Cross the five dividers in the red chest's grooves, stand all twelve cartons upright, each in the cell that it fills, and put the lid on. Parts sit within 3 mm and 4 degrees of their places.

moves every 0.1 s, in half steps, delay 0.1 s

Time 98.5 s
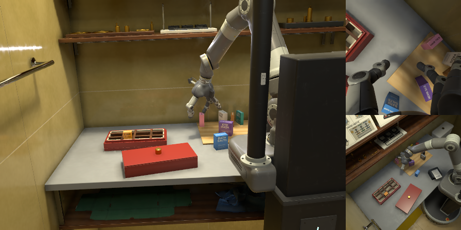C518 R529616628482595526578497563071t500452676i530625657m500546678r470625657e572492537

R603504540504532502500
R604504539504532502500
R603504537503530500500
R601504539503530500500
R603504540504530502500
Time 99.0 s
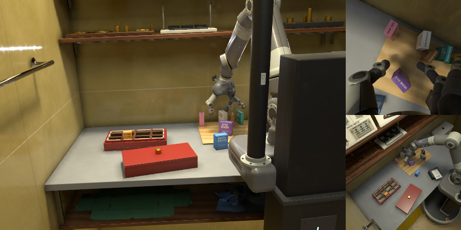C518 R557617638490594533593497538071t500452676i530625657m500546678r470625657e578492538

R603504540504530502500
R603504540504532499500
R600504540504532499500
R601504539504530499500
R603502537504530499500
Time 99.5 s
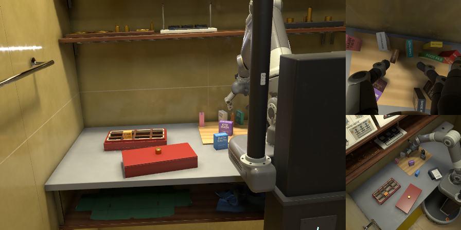C518 R586618649499592538600497509071t500452676i530625657m500546678r470625657e582494544

R592502536504528499500
R577502531503524500500e517514525
R556502521503516500500
R537502514503510500500
R515502506502506499500
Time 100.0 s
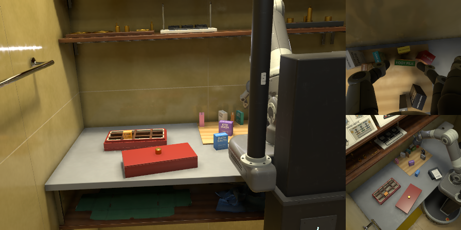C518 R607619657507592540599498487071t500452676i530625657m500546678r470625657e587498550

R503500503
hold
hold
R499510498t500497500m500502500
R497520497500502500500
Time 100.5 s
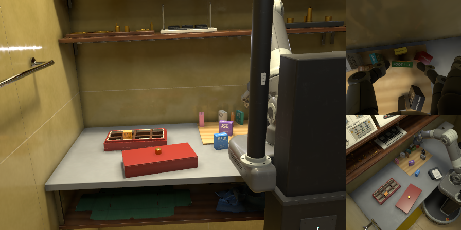C518 R608619657508591540599498486071t500452676i530625657m500546678r470625657e587499551

R497530497
R499534498t500505500m500496500
R500530497t500505500m500495500
R500518500
R500508500t500505500m500495500
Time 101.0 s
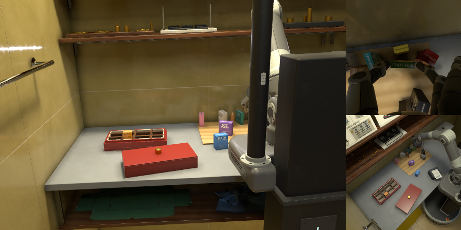C518 R608627657508591540599498485068t500453676i530625657m500544678r470625657e586501554

Rt500505500m500495500
Rt500501500m500500501
Rt500503499i500499501m500496499r500499501
Rt500505499i500495504m500492499r500495505
Ri500492507r500493506
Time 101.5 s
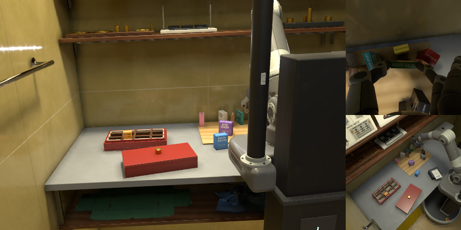C518 R608628657508591540599498485064t500455676i530624657m500543678r470625657e586502555

R500496500t500505499i500492507m500492499r500491508
R499482498502500499500i500492506m500492499r500493506
R500462497504500499500i500494505r500495504
R501436492513500500500i500495504
R501420486521500501500i500495504r500498501
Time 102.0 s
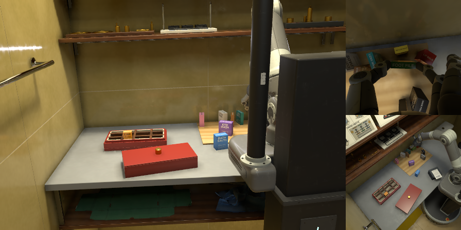C518 R608622657509590542599498485062t500456676i530613667m500542678r470613667e586500552

R495418478525500503500i500498502
R484426474524500501500
R462446469516500500500r500496502
R438466465506498501500r500495503
R430482464r500494504
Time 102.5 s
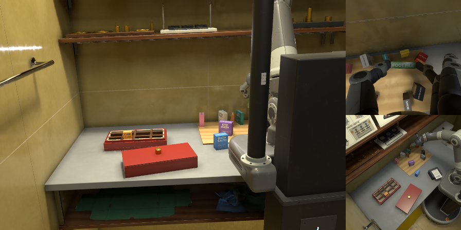C518 R602603650508581559599501485062t500456676i530609670m500542678r470609669e586488533

R433492465499498498500r500494503
R433498465
R433504465499498498500
R433504465r500498501
R434502466500498500500e479496471
